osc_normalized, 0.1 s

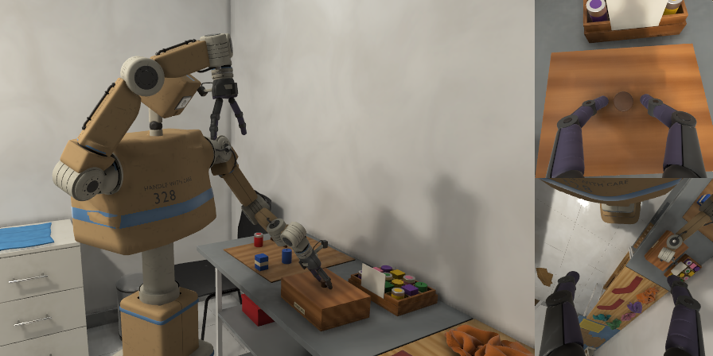R 239 57 648, 14 0 -99, 0 100 0, 126, tips 0 -74 146, 0 74 147. L 405 399 99, 31 47 -83, 83 -56 -1, 47, tips 0 32 146, 0 -31 147. Base. Camera 947 -972 781, -48 85 -21, 87 50 1

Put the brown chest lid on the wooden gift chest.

[0.000, 0.000, 0.000, 0.000, 0.000, 0.000, -1.00, 0.000, 0.000, 0.000, 0.000, 0.000, 0.000, 0.001, 0.000, 0.100, 0.000, 0.000, 0.000, 0.57, 0.000, -0.060, -0.012, 0.000, 0.081, -0.021, 0.000, 0.000, 0.000]
